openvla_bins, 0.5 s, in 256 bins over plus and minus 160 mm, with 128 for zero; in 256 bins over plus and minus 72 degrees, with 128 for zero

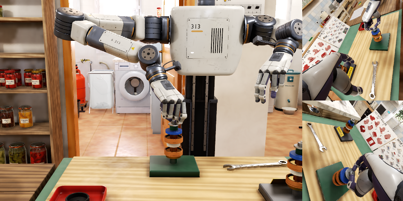R 67 73 968, -1 98 20, 59 16 -79, 5, tips 17 33 106, 18 60 108, 6 45 63, -10 42 56, -22 42 51. L 361 -14 974, -1 98 20, 69 -14 71, 77, tips 15 -1 124, 24 -93 126, 6 -93 126, -10 -41 66, -21 -39 59. Base. Camera 423, 0 -98 -20

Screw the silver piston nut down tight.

128 127 129 128 210 144 0 128 128 128 128 128 128 128 128 128 128 128 128 128 128 128 128 128 128 128 128 128 205 128 128 128 128 128 128 128 128 128 128 128 128 128 128 128 128 128 128
